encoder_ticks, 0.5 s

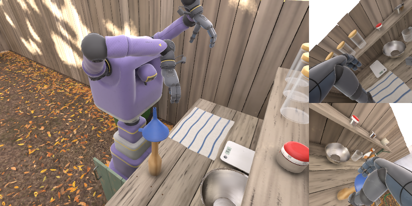R joints 134 30 -115 109 90 -96 116, 466 -197 1288, 0 -2 -100, 68 -73 2, 56, tips 16 4 105, 26 76 107, 7 76 107. L joints 129 14 -80 79 88 -99 64, 470 40 1461, 0 0 -100, -100 1 0, 83, tips 17 11 104, 26 -92 107, 7 -92 107. Torso joints 471. Camera 754 -744 1685, -47 67 -58, 82 58 0
3574,2388,740,3290,3069,957,3369,56,16,4,105,26,76,107,7,76,107,3514,2208,1134,2946,3051,919,2780,83,17,11,104,26,-92,107,7,-92,107,471

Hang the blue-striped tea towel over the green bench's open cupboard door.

3446,2256,721,3268,2973,1063,3426,56,17,4,105,26,76,107,7,76,107,3514,2208,1134,2948,3051,919,2781,83,17,11,104,26,-92,107,7,-92,107,471
